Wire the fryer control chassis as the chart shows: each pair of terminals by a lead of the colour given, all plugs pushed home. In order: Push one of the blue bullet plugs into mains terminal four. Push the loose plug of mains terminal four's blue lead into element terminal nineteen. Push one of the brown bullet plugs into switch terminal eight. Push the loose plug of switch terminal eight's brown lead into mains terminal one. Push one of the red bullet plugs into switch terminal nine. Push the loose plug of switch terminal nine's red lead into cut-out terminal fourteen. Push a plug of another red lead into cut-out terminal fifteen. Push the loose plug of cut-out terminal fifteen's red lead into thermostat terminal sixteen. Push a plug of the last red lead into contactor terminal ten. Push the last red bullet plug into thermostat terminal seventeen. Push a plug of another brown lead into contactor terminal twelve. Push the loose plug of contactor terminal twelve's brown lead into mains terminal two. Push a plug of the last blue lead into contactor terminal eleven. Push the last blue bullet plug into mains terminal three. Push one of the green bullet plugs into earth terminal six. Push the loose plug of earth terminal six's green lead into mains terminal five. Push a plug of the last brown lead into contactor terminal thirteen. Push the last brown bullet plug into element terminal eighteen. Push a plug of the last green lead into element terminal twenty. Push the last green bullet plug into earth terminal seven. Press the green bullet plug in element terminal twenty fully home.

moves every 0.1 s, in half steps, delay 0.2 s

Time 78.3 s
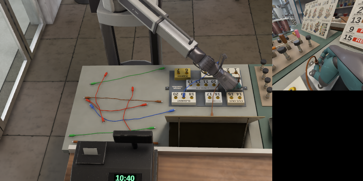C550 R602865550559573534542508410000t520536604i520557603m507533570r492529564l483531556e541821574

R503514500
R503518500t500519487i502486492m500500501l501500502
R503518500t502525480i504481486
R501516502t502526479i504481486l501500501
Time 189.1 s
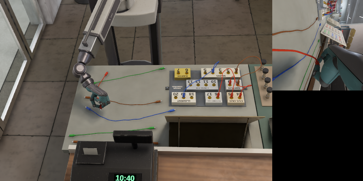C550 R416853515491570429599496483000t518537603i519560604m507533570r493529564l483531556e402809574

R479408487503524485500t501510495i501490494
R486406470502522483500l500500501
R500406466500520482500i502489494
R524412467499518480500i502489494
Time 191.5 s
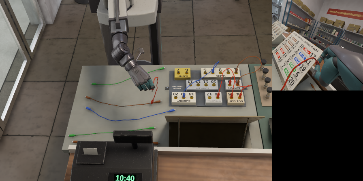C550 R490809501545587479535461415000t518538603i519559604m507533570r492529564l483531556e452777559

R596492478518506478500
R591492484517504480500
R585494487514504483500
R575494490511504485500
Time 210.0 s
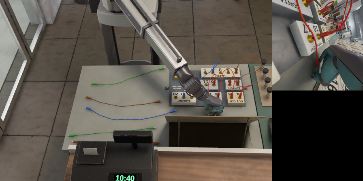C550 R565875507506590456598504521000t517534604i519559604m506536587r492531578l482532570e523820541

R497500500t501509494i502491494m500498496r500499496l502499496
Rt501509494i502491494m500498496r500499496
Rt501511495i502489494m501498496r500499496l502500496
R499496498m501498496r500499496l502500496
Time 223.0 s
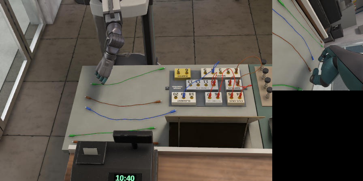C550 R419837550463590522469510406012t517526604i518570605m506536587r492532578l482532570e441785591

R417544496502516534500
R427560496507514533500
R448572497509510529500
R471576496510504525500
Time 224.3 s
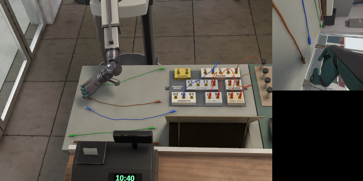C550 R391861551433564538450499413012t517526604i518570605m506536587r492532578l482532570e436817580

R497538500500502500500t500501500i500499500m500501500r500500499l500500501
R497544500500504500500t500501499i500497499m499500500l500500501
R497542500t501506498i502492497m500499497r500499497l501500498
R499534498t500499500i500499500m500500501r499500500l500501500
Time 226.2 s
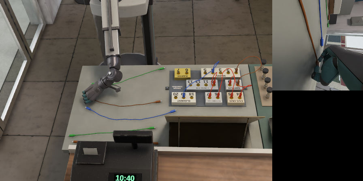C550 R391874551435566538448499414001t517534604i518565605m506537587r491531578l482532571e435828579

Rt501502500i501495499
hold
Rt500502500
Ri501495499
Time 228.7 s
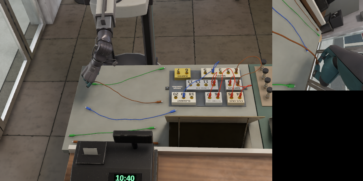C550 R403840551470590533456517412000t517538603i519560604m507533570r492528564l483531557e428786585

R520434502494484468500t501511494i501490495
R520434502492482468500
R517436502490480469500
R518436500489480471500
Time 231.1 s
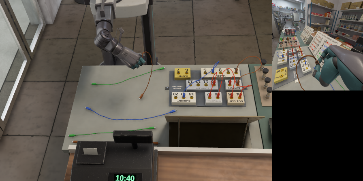C550 R478806543547584527564489424000t517538603i519559604m507533570r492529564l483531557e434770573

R592550507508484501500
R589550510510484502500
R588550513510484502500
R587552517508486501500t502512493i502491495
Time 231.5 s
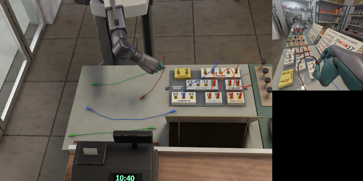C550 R499816545542583538574494433000t517538603i519559604m507533570r492529564l483531557e451778566

R585550518508486501500
R585550518507486502500
R585552521507486502500
R583556525507486502500
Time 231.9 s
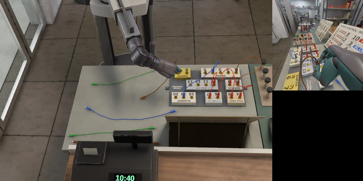C550 R516826548536580547580499441000t517538603i519559604m507533570r492529564l483531557e469787562

R572558531508486504500
R560564541510488502500
R542572548511490504500
R522580549512492505500
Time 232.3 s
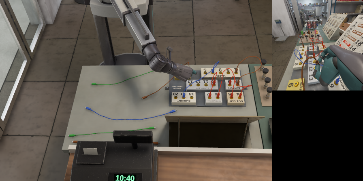C550 R536840555527578557587505452000t517538604i519559604m507533570r492529564l483531557e487798560

R516572523509496505500
R522552479505498503500t502511494i502489494
R527530457
R525512458t501508496i501493496l501500500
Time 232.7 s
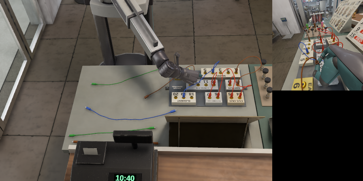C550 R543856564521573565590512458000t517538604i519559604m507533570r492529564l483531557e496812562

R515500474t501507496i500494496
R504498489t501505497i499495497
hold
hold
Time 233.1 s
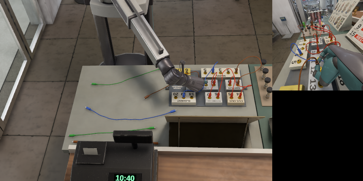C550 R549860556520573566590513458000t517538604i520560604m507533570r492529564l483531556e502816554

hold
hold
R497504497504500499500t501506497i501494497
R495508497508500501500t501507497
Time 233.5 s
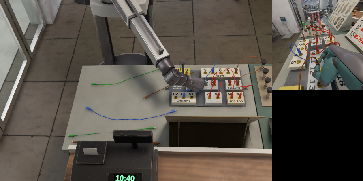C550 R549860556520573565590513458000t517538604i519560604m507533570r492529564l483531556e501816554

R495510497
R496508498
R499510498
R500510500
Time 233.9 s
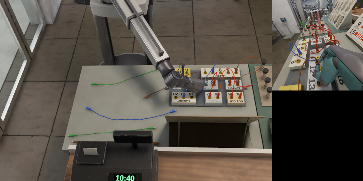C550 R548862555520571568590515459000t517538604i519560604m507533570r492529564l483531556e501818552

R498508501t501508496i501492496
Rt501510495i502491495
Rt501511494i502490495
Rt501513493i502489494
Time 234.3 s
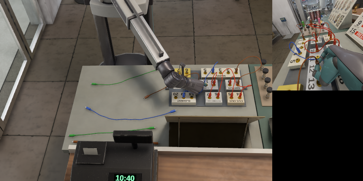C550 R548863555520571568590514459000t518538604i519559604m507533570r492529564l483531556e501819552

R499506498t501515491i502487492
R499510498
R499514498
hold
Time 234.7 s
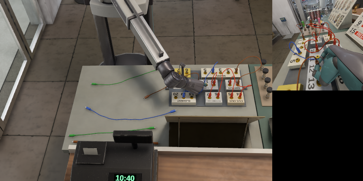C550 R548863555520571568590514459000t518538604i519559603m507533570r492529564l483531556e501820552

hold
hold
R500506500t501514492i499490494m500500501r499500500l500500502
R500504500t500506496i499495497m500501507r499500504
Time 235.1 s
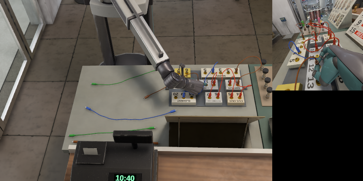C550 R548864555520571568590514458000t518537604i522558602m507533570r492529564l483531556e501820552

R501502502t500497500i495505502m500502509r499501510l500499509
R503498503t499493502i493508503m500502512r500501507l500501512
Rt499492503i495508502m500503511
Rt500494501i498505501r500501503
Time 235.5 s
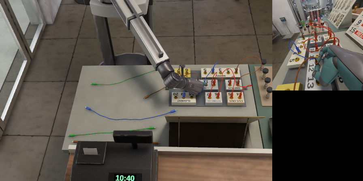C550 R548864555520571568590515458000t518537603i522559603m507534576r492529569l483531560e501820552

Rt500499499i499501500r499501503l500501503
Ri500499500r499501503l500501503
Rt500503499i500498500l500501503
R500496500t500505499i501495499r500500501
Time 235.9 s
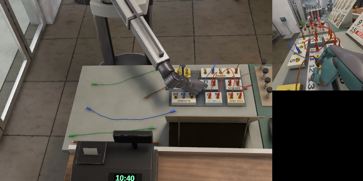C550 R548864556520571568590515459008t518529605i518566605m507536587r492531576l482532568e501820552

R501492502i501495499l501500501
R501494502t500503500i501495499
Ri501495499
Rt500502500i500495499
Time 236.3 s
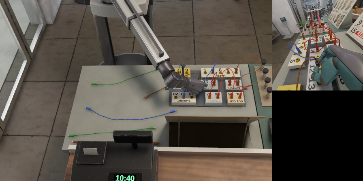C550 R549864556520571568590515459001t518533604i519562605m507536587r491531578l481532571e502819553

Rt501503498i501495497m500500499r500500499l500500499
Rt502514492i503486491m500498496r500499496l501500497
Rt503523485i505479483l502499496
R497500500t503525483i505478481m500498496r500499496l502500496
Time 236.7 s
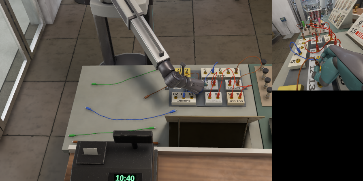C550 R549863556520571568590515459000t517534604i519558604m507536587r491531578l482532571e502819553

R497508500i506478481m500498496r500499496l502500496
R497518500m500498496r500499496l501499496
R497524500t503525482m500499496r500499496l501499496
R497528500m500499496r500499496l501499496
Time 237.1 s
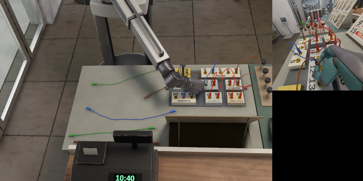C550 R549864556520571568590514459000t518536604i519557603m507534582r492530574l483531565e502820553

R497526503m500499496r500499496l501500496
Rt501525481m500499496r500499496
Rm500499496r500499496
Rm500500496r500500496l500501498
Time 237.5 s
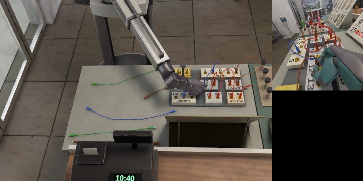C550 R549865556520571568590514459000t520536604i519556602m507532577r492529569l484530560e502822552

hold
R497510503
R497502503m500501498r500500497
hold
hold
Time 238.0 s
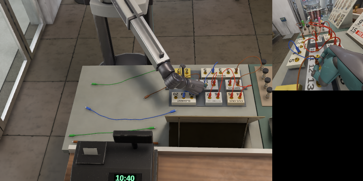C550 R549865556520571568590514459000t520536604i519556603m507532572r492529565l483531556e502821552

Rt501525482
Rt500519487i504484488m500500503r500501502l500500502
R497504503t499505496i501498497m500499508r499502506l500500506
Rt498494500i499509502m499502510r499501508l500500509
Rt497491501i498510502m500502507r500501504l499501511
R497504500t497490502i498510503m500501504r500500506
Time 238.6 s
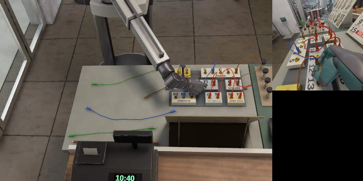C550 R549865556520571568590514459000t520537604i519558603m507532576r492530569l483531560e502821552

Rt499496500i499504501m500501503r500501504l500501506
Rm500501503l500501505
Rt501501499i500499500m500501503r500501502
Rm500501503
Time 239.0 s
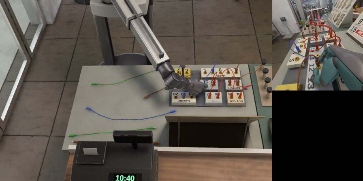C550 R549866556520571568590515459009t517528604i517568605m507535583r492531577l482532570e502821553

Rm499501503l501501502
R500500500m499501503
hold
Rm500501501
R497500500
hold
R494490492t500497500i500502500l501501500
R489476481499502498500
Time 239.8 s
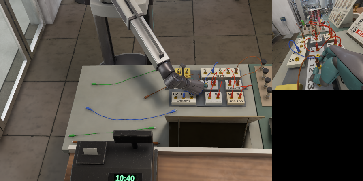C550 R549866556520571568590515459009t518528604i518567605m506536587r492532579l482532572e502821553

R486454470495504497500
R484432469491504495500l501500500
R487418475486504499500
R490414485482506510500
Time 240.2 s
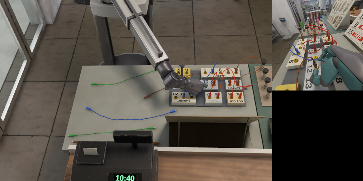C550 R547862553521571567590514458012t518526604i518569605m506537587r492532579l482533571e500817551

R492416494478508518500
R493422498474508522500
R486434499474510522500
R474446500477514522500
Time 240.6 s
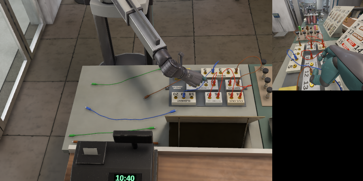C550 R545843548519582555587512451013t518525604i518569605m506537587r492531579l482533571e499797554

R460464499478516523500
R449486498478516523500
R443500498481516524500
R442506499481516524500
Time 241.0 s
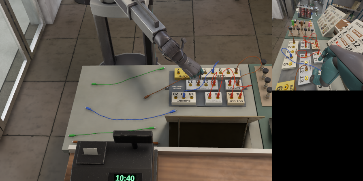C550 R539831547508593537579517440013t518525604i518569605m506537587r492531579l482533571e499780565

R442508499479516525500
R442510499479516525500
R443510498478516523500
R443510498475516523500
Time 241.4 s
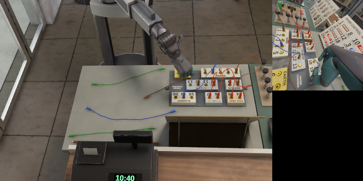C550 R526832546495597522567520428013t518525604i518569605m506537587r492531579l482533571e495777575

R442512499475514523500
R442512499475512523500
R441512497475512523500
R439514499475510523500
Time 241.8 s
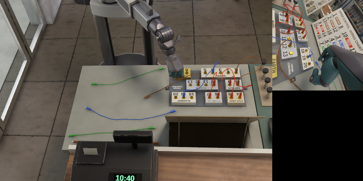C550 R513834546479598506554516418013t518525604i518569605m506537587r492531579l482533571e493779585

R436516498474510525500
R435518500474508525500
R432522499475506526500
R428528497475504526500
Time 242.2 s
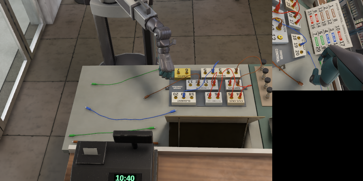C550 R499836545462592489545508411013t518525604i518569605m506537587r492531579l482533571e490784595

R427540496476502528500
R431558498480498529500
R445572499485494528500
R465578498489492525500
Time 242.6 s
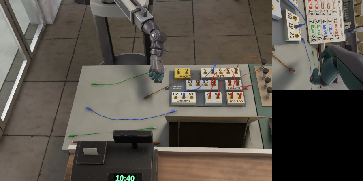C550 R485840544447581475541499409013t518525604i518569605m506537587r492531579l482533571e484795602

R480572498494492518500
R490554498499496511500
R494534499502498506500
R497514500
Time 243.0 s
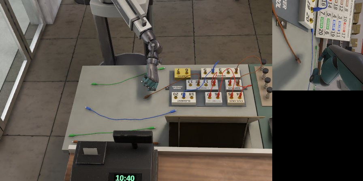C550 R475856543434565464547498412013t518525604i518569605m506537587r492531579l482533571e481813605

hold
hold
R497512497t500502500l500499500
R496526495t500505498i501495498m500499499r500499498l500500499
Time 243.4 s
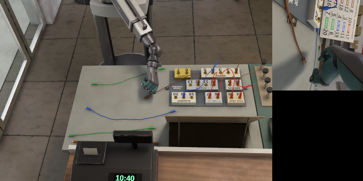C550 R474861543432564463548500412013t518525604i518569605m506537587r492531579l482533571e481816605

R495538494500498500500t500501500i500498500m500499500r500500499l500501500
R495544494t500502499i500497499l501500500
R495542497t500508498i501492497m500499497r500499497l501499498
R497534500t499500500i500499500m500501500r499500500l500500501
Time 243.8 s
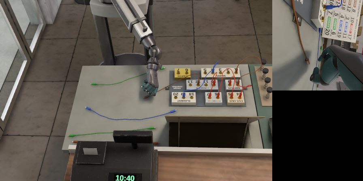C550 R474866543432564463548500412008t518528603i518566604m506536586r492531578l482532570e481821604

R499524498t500498501i500503501
R499516498i499505502
hold
Rl501500500
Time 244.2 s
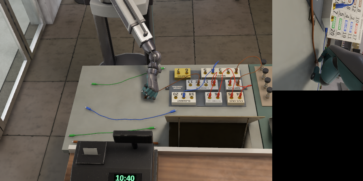C550 R473873543432564463548500412006t517530603i518565604m506536586r491531578l481532570e481827604

hold
R499502498500498500500
Rt500499501
hold
R497504497t500501501i500499501
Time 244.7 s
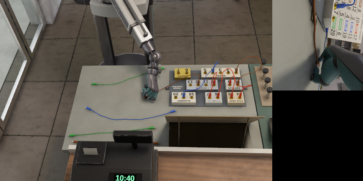C550 R474874543433564462549500413008t517529603i518566605m506537587r491531578l481532570e481828604

R497506497502500499500t500505500i500496500
R496508498503500497500i501496500
R497508500503500497500i501495500
Rt501502500
R497508500503500497500t501502500i501495499
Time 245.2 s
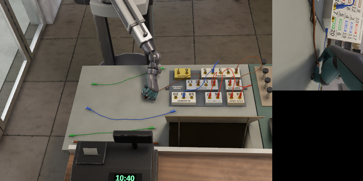C550 R474874542434565462549500413004t517532604i518565605m506537587r491531578l481532570e480828603

Rt500502500
R496510501503500497500t500502500i501495499
Rt500502500
Rt500502500
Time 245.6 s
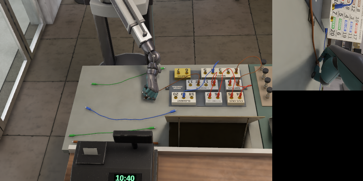C550 R474874542435566463549499413001t517534604i518565605m506537586r491531578l481532570e480827603

Rt500502500
Rt500502500
Ri500497499
Ri500499500
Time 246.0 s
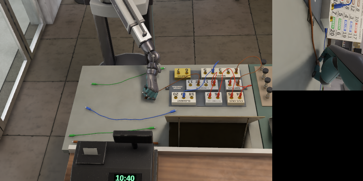C550 R474874542436567463549499413000t517537604i518565605m506537586r491531578l481532570e480827603

R497508500503500500500t500501500
Ri500499500
R497508500503500500500t500501500i500499500
hold
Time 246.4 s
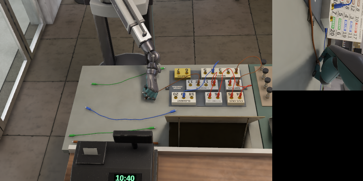C550 R474874542436567463549499413000t517538604i518565605m506537587r491531578l481532570e480827603

R497508500503500500500i500500501
hold
Rt501498500i500499500
R500500500500500500500t501502498i501494498m500499498r501499497l501500498
